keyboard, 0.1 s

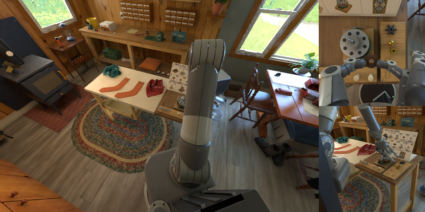R 277 777 635, 17 92 36, 90 0 -43, 27, tips 0 -27 158, 30 110 169, 0 23 160, -30 109 169. Base. Camera 895, 0 79 61, 100 0 0

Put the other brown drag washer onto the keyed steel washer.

> a8 r9 w18 q3 x15
